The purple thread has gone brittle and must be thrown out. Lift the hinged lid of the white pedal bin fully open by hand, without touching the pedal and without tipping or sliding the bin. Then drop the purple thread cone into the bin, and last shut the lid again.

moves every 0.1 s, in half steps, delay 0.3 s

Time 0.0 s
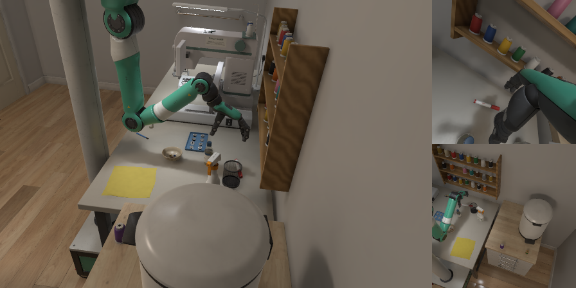C534 R529675524500600500599500490119t521486652i530630654m506630655

hold
R496492493503500497500t500506501i500494501m500494500
R489482480509502494500t500511501i500489501m500488500
R481468463514502489500t500511501i500488501m500488500
R474452448519502483500t500512500i500489500m500488500
R469442435520502479500t500512500i500489500m500488500
R464434424517504476500t500512500i500490500m500488500
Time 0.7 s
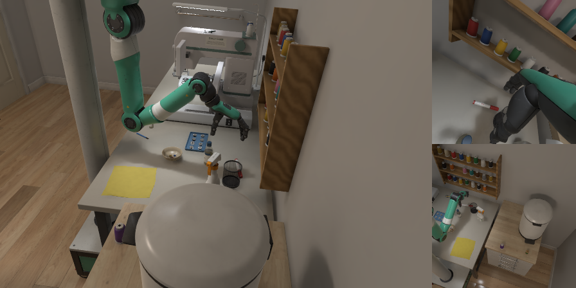C534 R527671520505600506599495489103t522496653i530619655m506620654

R461436421513504475500t500513500i500489500m500488500
R461440419509504475500t500511500i500489500m500488500
R458444415505504478500t500510500i500489500m500488500
R458448413501504479500t500509500i500489500m500488500
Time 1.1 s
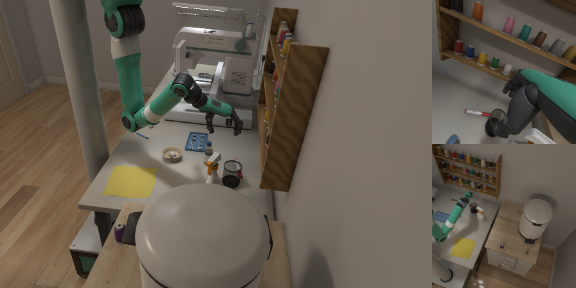C534 R520656504524595519597478485075t521510653i530606655m506606655

R458454413500506482500t500509500i500488500m500488500
R455458412498506484500t500509500i500487500m500488500
R453462410496504484500t500509500i500492500m500493500
R451466409495504487500t500510500i500493500m500495500
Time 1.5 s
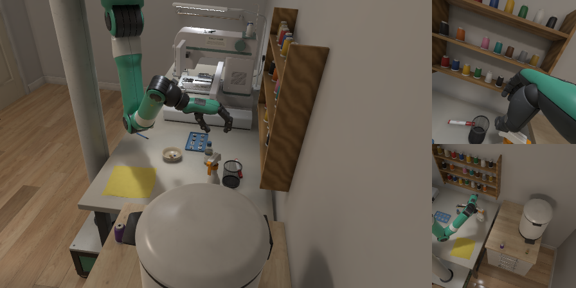C534 R511644485541589520591463481048t521522653i530592655m506590655

R451468411493506489500t500502499i500495499m500498499
R449470409494506491500t501514497i500487497m500493498
R449474409494504491500t500503500i500499500m500498500
R449476409492504494500t500508499i500495499m500498500
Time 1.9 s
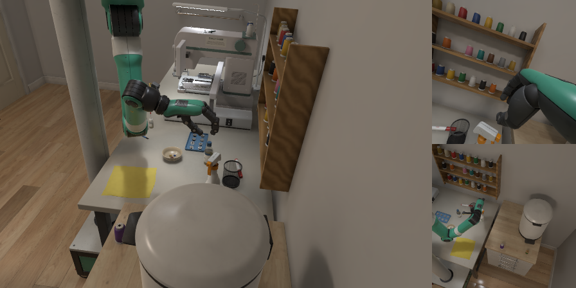C534 R500636465552584516585452479029t522533653i530581655m506582654

R449476409492506494500t501518495i500490497m500494499
R449476409492506494500t500501500i500501500m500499500
R449476409493506495500t499493502i500507502m500502501
R449476409493506495500
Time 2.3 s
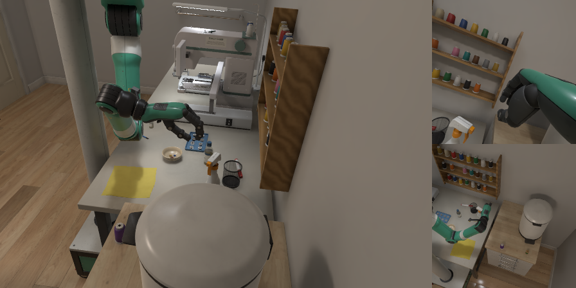C534 R489630444558581510581445479013t522543651i530573653m506578654

R449476409492506494500i500505501
R451476409492506494500
R452478406493506495500
R452478406493508495500
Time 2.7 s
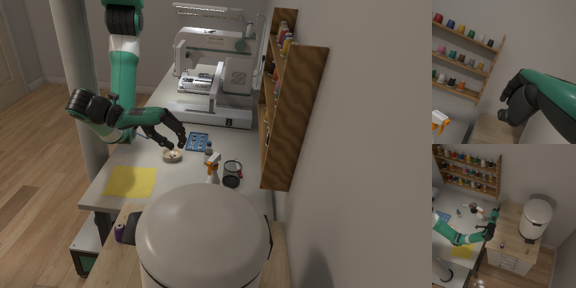C534 R477624424562578504577440479023t521536653i530580655m506580655

R454476408492508494500
R456476407490508494500
R458480405490508494500
R460480405492508494500
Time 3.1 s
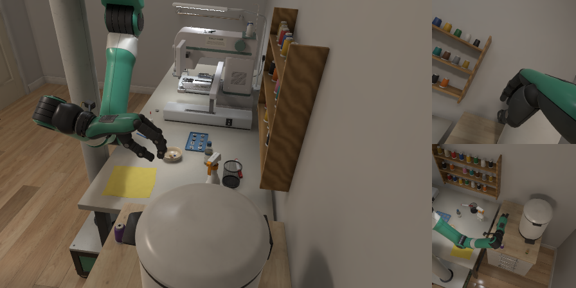C534 R466619402566575497573435479024t521536653i530580655m506580655

R461480402492508492500
R463482402490508490500
R469486400489508488500
R475490399489510486500
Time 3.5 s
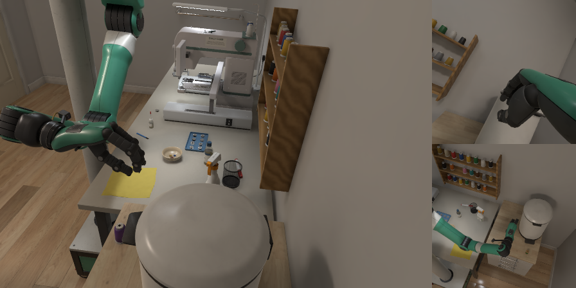C534 R457614381570570489568429480024t521536653i530580655m506580655

R485496399487510480500
R496506402486510474500
R511514422486510474500
R523516448488508476500
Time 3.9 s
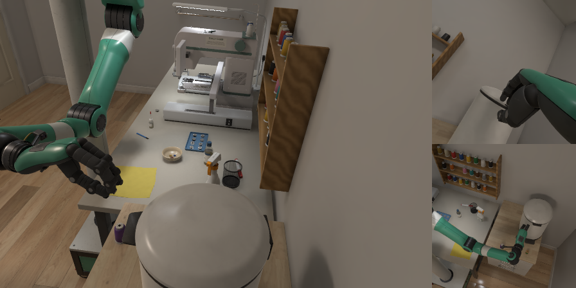C534 R451611358578560480557420482024t521536653i530580655m506580655

R526516471491506479500
R521514485495504485500
R515508495495502489500
R512504497
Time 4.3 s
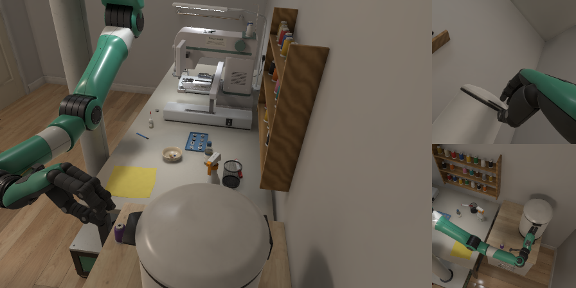C534 R455613345586542472540409487024t521536653i530580655m506580655

R506504499499500496500
hold
hold
R504500499
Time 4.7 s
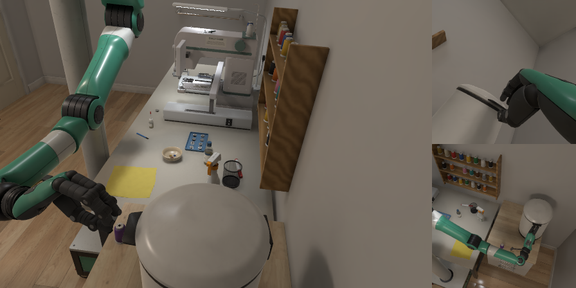C534 R457614344589536471534407489024t521536653i530580655m506580655

R521498493
R538496485500502500500
R543496482
R540494485
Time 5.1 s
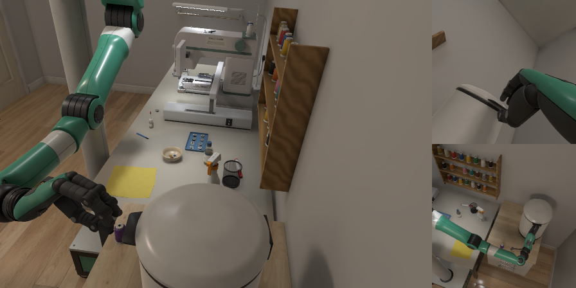C534 R459614343589536471534407489024t521536653i530580655m506580655

R528488489500500502500
R519480494499500504500
R510462498497504507500
R511448502497506513500
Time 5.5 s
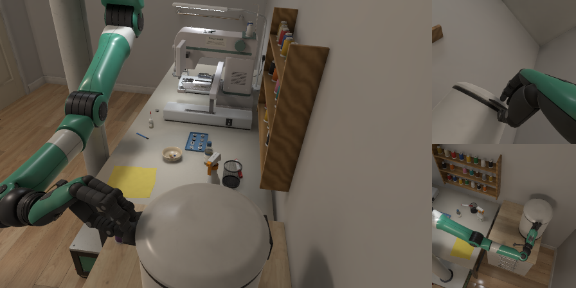C534 R468612340588536470534407488024t521536653i530580655m506580655

R515430503494508518500
R523414503491510523500t501502500
R534404505490512527500
R542398505488512529500t501503499
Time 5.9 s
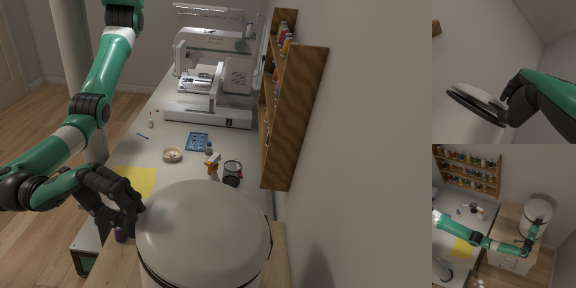C534 R470601339583543466543410489026t521534654i530580655m506580655

R550400505486510530500
R559406505484508530500t501504499
R567412505482508531500
R573418506482506531500
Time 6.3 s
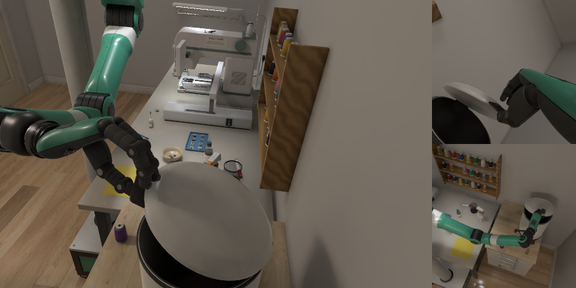C534 R479580340568557455561421493025t521535653i530580655m506580655

R579428507482504531500
R585434505482502531500
R590442506482500531500
R592450508480500531500t500502500
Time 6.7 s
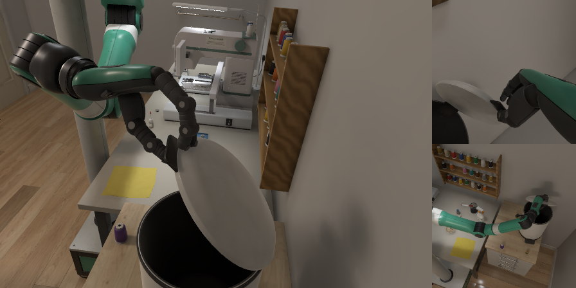C534 R494563340551565444578437499024t522536653i530580655m506580655

R596462507480498531500
R598470507482494531500t499502500
R595478505484492530500
R592486506484492530500t499501500
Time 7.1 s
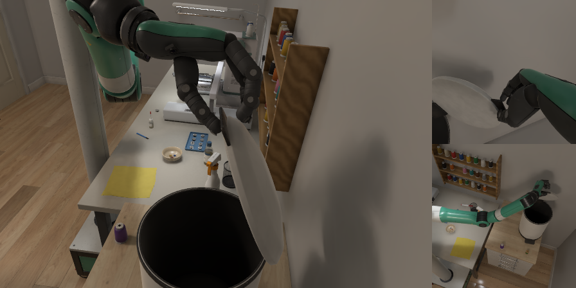C534 R514552341536566434591459507023t522536653i530580655m506580655

R581494506485494526500
R564500504490494521500t499500500
R546504502493494514500
R533504501494496510500t500499500
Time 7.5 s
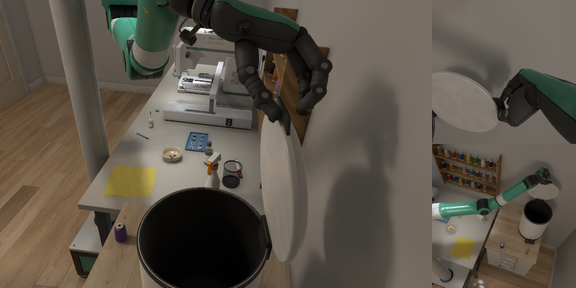C534 R534548342524565428597481516023t521537653i530580655m506580655

R523504501497496507500
R515502501499498504500
Rt501499500
hold
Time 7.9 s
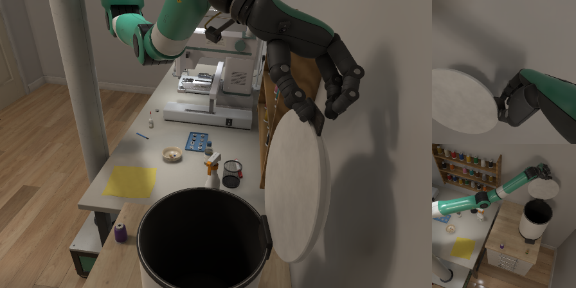C534 R542549343521564426598491520023t521537653i530580655m506580655

R500500500500498500500
hold
hold
R498482511
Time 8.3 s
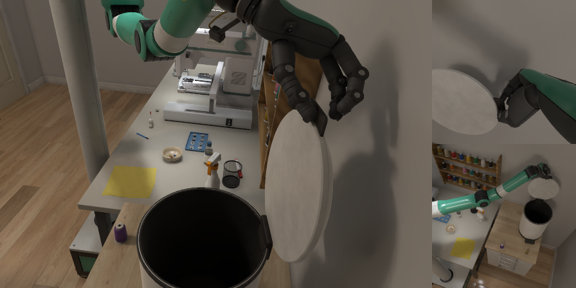C534 R543549343521564426598492521025t521535653i530580655m506580655

R493462524502502498500t500501500
R485448542507506496500
R477448554513508495500
R465472570513508495500
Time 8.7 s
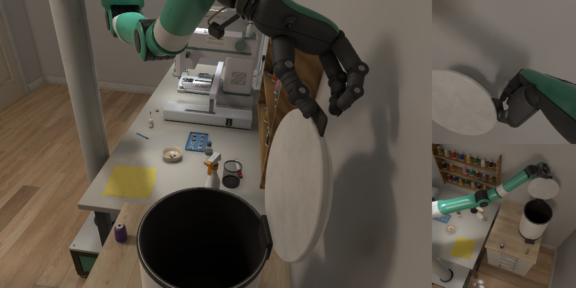C534 R542544345521564426598491520025t521535653i530580655m506580655

R450504579514510499500t500498500i500502500m500502500
R445536572513510503500
R443554564509510504500i500502500m500502500
R443570554507508505500t500498500i500502500m500502500
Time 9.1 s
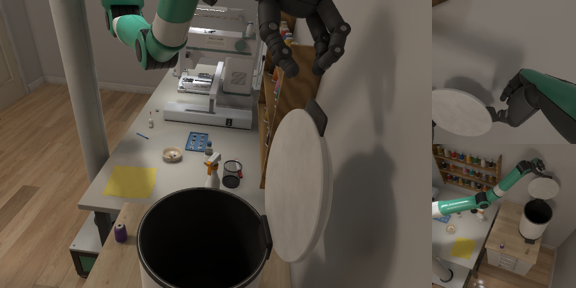C534 R534539360519570431598486513025t521535653i530580655m506580655

R445576547507508505500i500502500m500502500
R445578545507508503500t500497500i500503500m500503500
R446582543505508503500t500498500i500502500m500502500
R447584539505508503500t500497500i500503500m500503500
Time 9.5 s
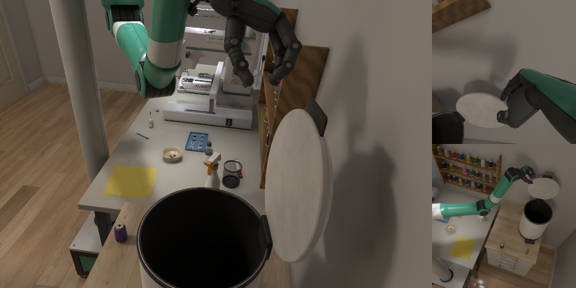C534 R521553373513573433599488506030t521533653i530583655m506583655

R449584536505508503500i500501500
R447586537503508503500t500497500i500503500m500503500
R446586535503508503500i500501500
R448586534503508503500t500497500i500503500m500503500
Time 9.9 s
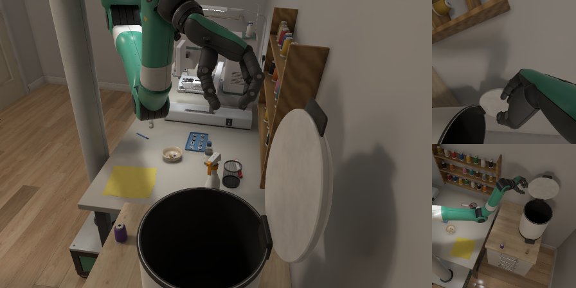C534 R509571382508575434599489500036t521530653i530586655m506586655

R448588532503508503500m500501500
R448588532503508503500t500497500i500503500m500503500
R448586532502508502500m500501500
R448586532502506502500t501497500i500503500m500503500
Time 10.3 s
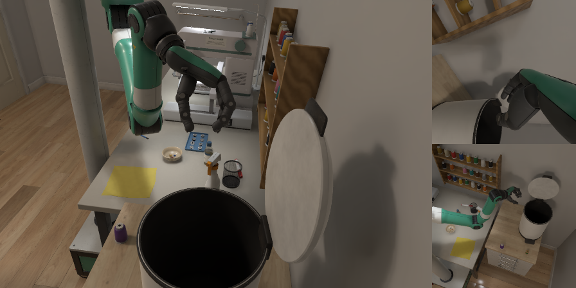C534 R497590390503575434599490494041t521527653i530589655m506589655

R448586532502506502500i500502500
R448584532502508502500t500497500i500503500m500503500
R448584532503508503500t500498500i500501500
R448584532503508503500t500496500i500503500m500503500
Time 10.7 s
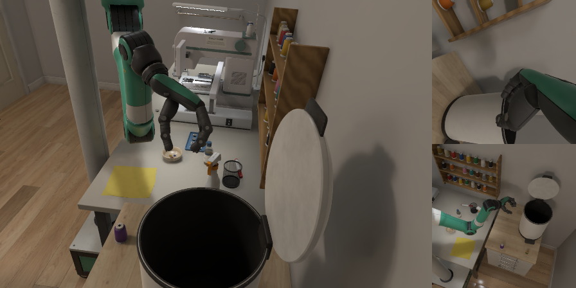C534 R485609397500576435599491489047t521525653i530592655m506592655

R448584532503508503500t500498500i500501500m500502500
R447584530503508503500t500496500i500504500m500503500
R447586528505510503500t500498500i500502500
R449586528505510503500t500496500i500504500m500503500
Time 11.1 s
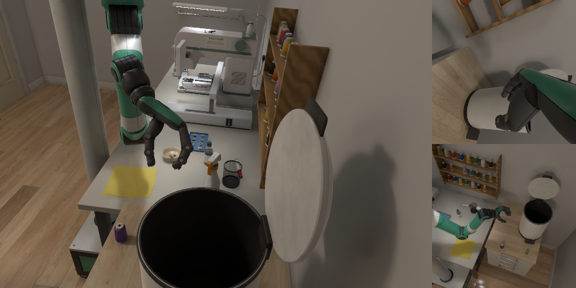C534 R473628405494576436598493483053t521521653i530594655m506595655

R450586526503510505500t500498500i500502500
R450588524503510505500t500496500i500504500m500504500
R452590521505510503500t500498500i500502500m500502500
R454590513505510503500t500497500i500503500m500503500
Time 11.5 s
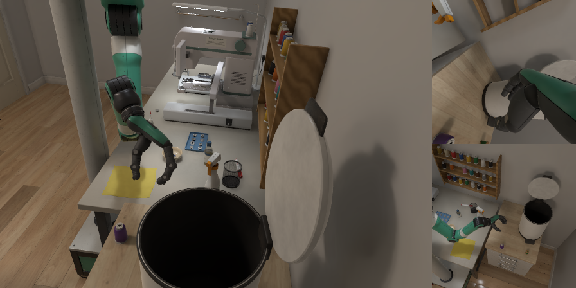C534 R461647411488578439597495475059t521518653i530598655m506598655

R456588506503510505500
R463580498503510503500
R472566492502508502500
R481548488500506502500
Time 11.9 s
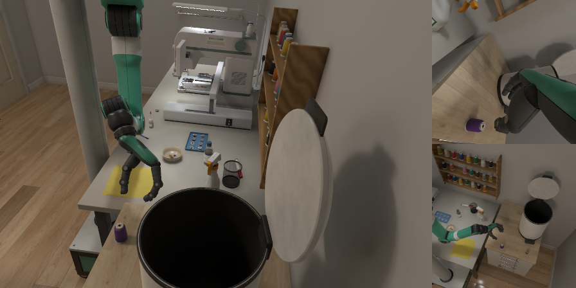C534 R450668414481579442595499468065t521515653i530601655m506601655

R489532488500504502500
R493520489
R496512493500502500500
R497506497
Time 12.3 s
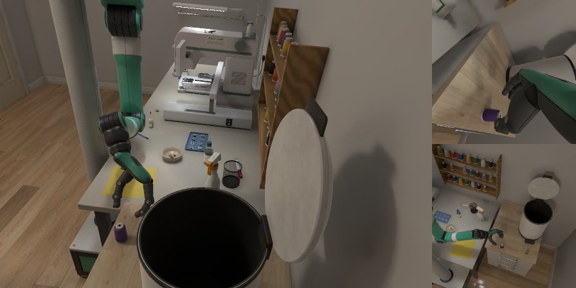C534 R446679412478580444593500463066t521515653i530601655m506601655

hold
hold
hold
R499508494t500503500i500499500m500499500
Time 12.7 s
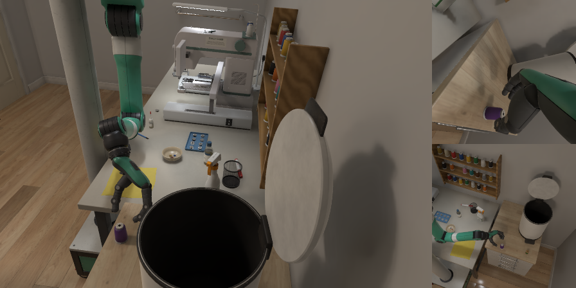C534 R445681411477580444593500462066t521515653i530601655m506601655

R495518487t501507500i500496500m500498500
R492520483t500504500i500495500m500495500
R492520483t500503500i500498500m500498500
R492522483i500498500m500498500
R492522483t500504500i500495500m500494500
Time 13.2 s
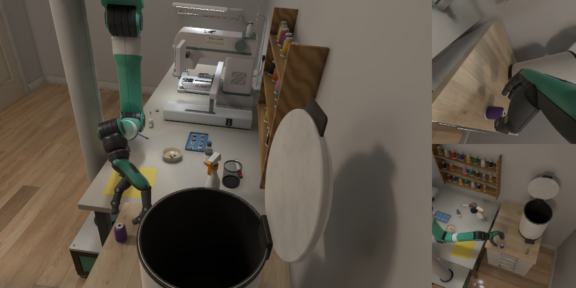C534 R444684409477580444593500463060t521519653i530599655m506600655

R495520485
R495520487t500504500i500495500m500494500
R495514489i500498500m500499500
R496510493t500506499i500496499m500498499
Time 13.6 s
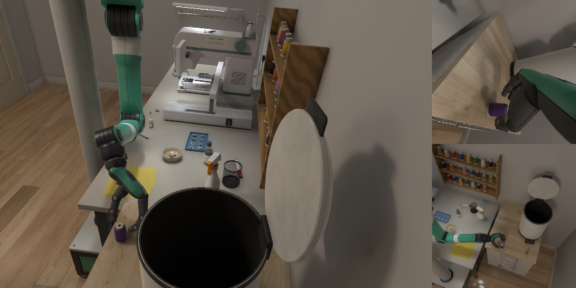C534 R442689405477580445593500462053t521521653i530595655m506595655

Rt500504500i500496500m500496500
R500504498t500504500i500495500m500495500
Rt500503500i500496500m500495500
R500502498t500504500i500495500m500495500
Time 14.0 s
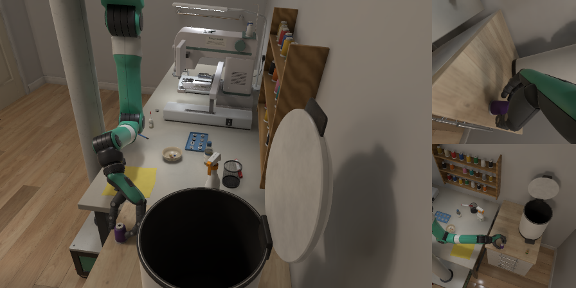C534 R442692403477580444593500463044t522526653i530590654m506591654

R500502498t500504500i500495500m500495500
R500502498t500504500i500496500m500495500
Rt500499500i499500500m500495500
Rt500502500i500499500m500499500
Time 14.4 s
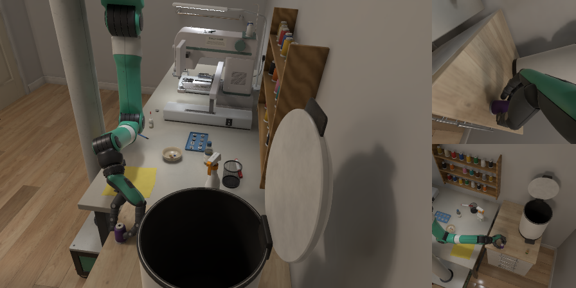C534 R441692402477580444593500463034t522530653i530584654m506584655

Rt500507499i500496499m500499499
Rt501512497i500493498m500498498
R500498500t501509498i500495499m500498499
R501480504498500500500t501509498i500494499m500496499
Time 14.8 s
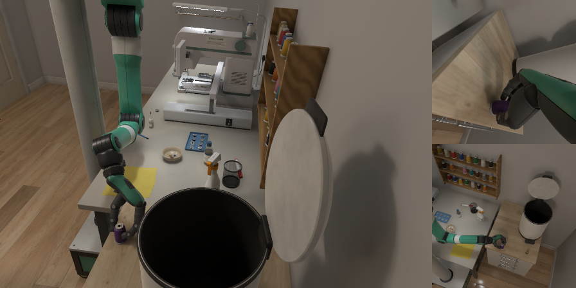C534 R441693402477580444593500463032t521530654i530583655m506582655

R505458505
R511436504498498500500
R514418499498496498500t501509498
R519406492498496498500t501511498i500493498
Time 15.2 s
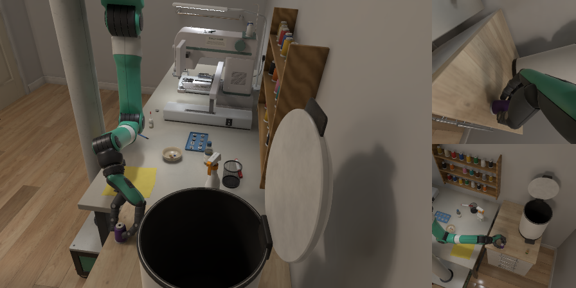C534 R442689403477579444593500463029t522532653i530582655m505582655

R523400484498496500500t501512498i500492498m501496499
R524398480498494500500
R526400478
R527402473500496500500t501512497i499492498m500495498
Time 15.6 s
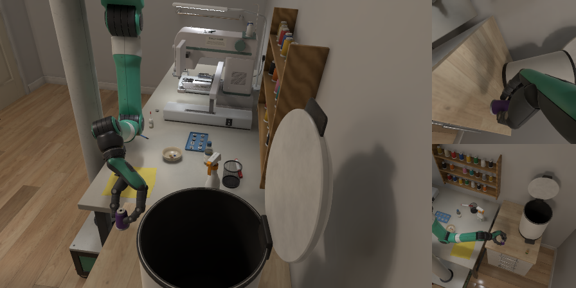C534 R445671402479578441594499465029t522532653i530582655m505582655

R530402471498496500500
R530404469498496500500
R532406468
R535408465500496498500
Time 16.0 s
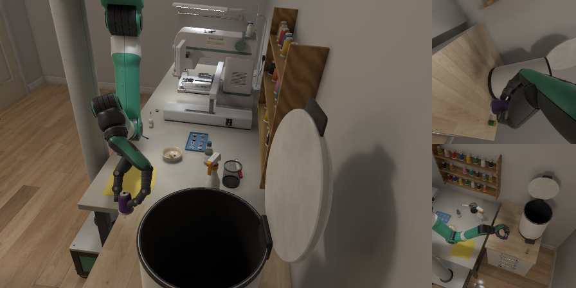C534 R451649397481578440595499468029t522532653i530582655m506582655

R537408463498496498500
R538410461498496498500
R542414458498496498500
R547418453
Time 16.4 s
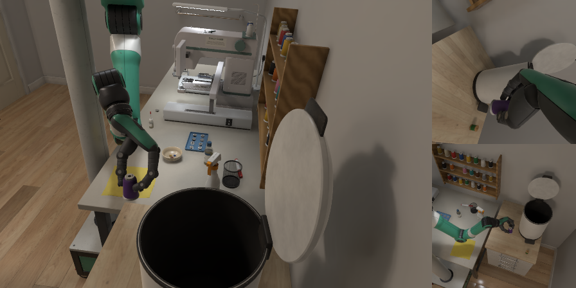C534 R459628389483577439596499471029t522532653i530582655m506581654

R550424450498496498500
R554432447498496498500
R560440441498494498500
R565454436498494498500
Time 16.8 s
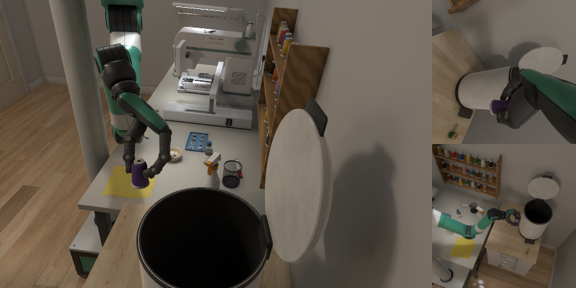C534 R469609379484577438596498473029t522532653i530582655m506581654

R568468431496494499500
R572490428
R572510428498496500500
R567532432498494500500
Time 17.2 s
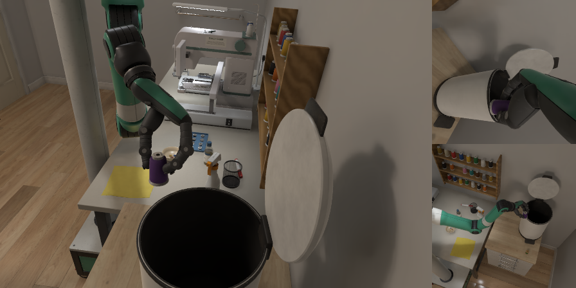C534 R483597365487576437597497477029t522532653i530582655m506581654

R558550438498494500500
R544560451500494500500
R531558464500496502500
R515550476
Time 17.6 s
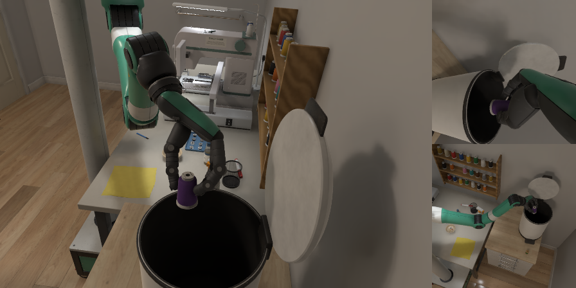C534 R498600350488576437598498480029t522532653i530582655m506581654

R505538487498498500500
R498526492
R497518495
R498510498500498500500
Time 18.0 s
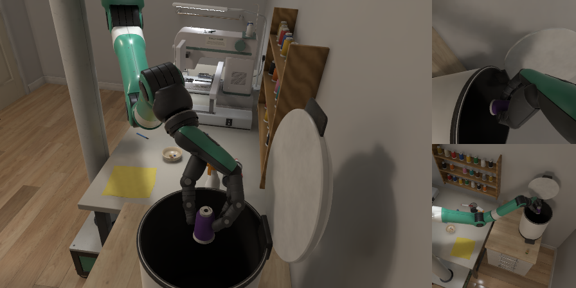C534 R505611342489577437598500482029t522532653i530582655m506581654

hold
hold
Rt501509498i500494498m500497499
Rt500503500i500498500m500499500
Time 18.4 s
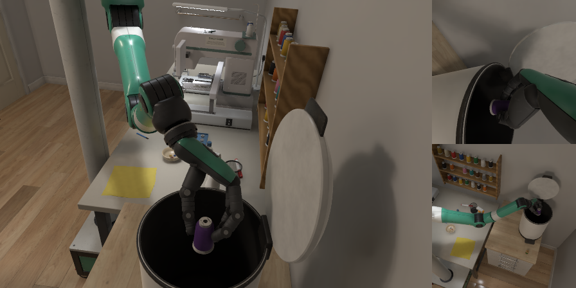C534 R504615342489577437599500484029t522532653i530582655m506581654

Rt500499500i500501500m500501500
Rt500499500i500501500
Rt500498500i500502500m500502500
Rt500498500i500503500m500503500
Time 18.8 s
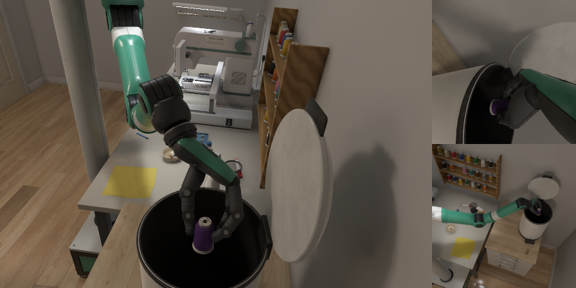C534 R504614342490577437599500484031t522531654i530582655m506582655

Rt500495500i500506500m500507500
Rt500494500i500507500m500508500
hold
Rt500498500i500503500
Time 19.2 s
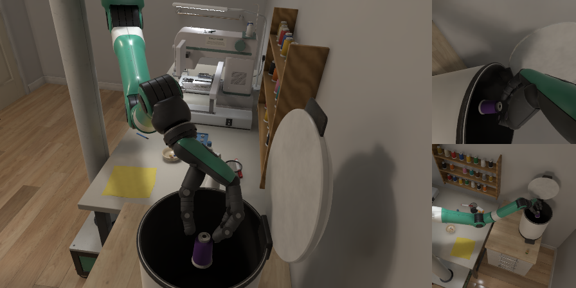C534 R504614342490577437599500484037t521529653i530586655m506586655

hold
hold
hold
hold
